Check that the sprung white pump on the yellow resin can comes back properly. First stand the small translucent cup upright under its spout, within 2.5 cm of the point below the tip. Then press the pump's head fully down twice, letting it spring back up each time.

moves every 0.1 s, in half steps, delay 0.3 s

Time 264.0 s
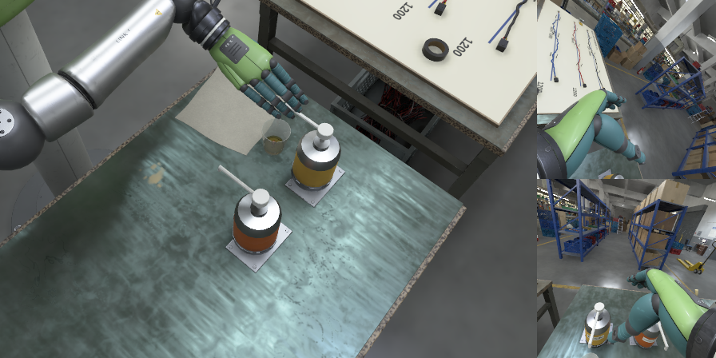C560 R518668394558582504552468421096t515487623i521606624m504606625r488607622l472604602e422646346 L531622463560522423423486437096t515512623i521394624m504394625r487393622l472396602e467689510

hold
hold
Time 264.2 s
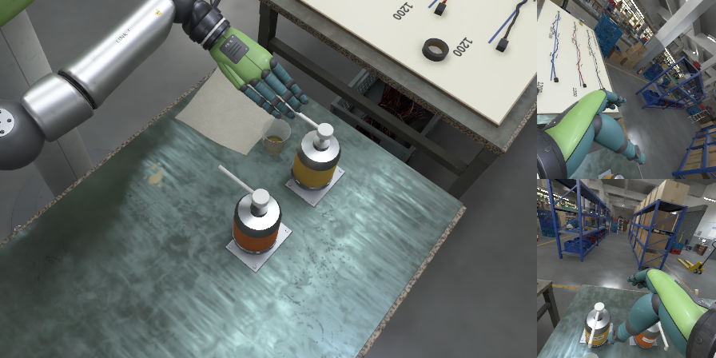C560 R518668394558582504552468421096t515487623i521606624m504606625r488607622l472604602e422646346 L531622463560522423423486437096t515512623i521394624m504394625r487393622l472396602e467689510

hold
hold
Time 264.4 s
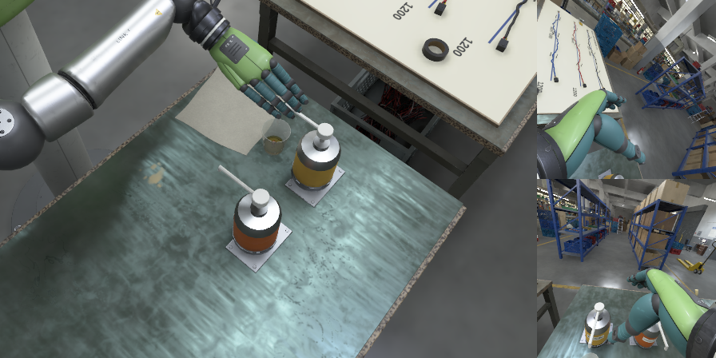C560 R518668394558582504552468421096t515487623i521606624m504606625r488607622l472604602e422646346 L531622463560522423423486437096t515512623i521394624m504394625r487393622l472396602e467689510

hold
hold
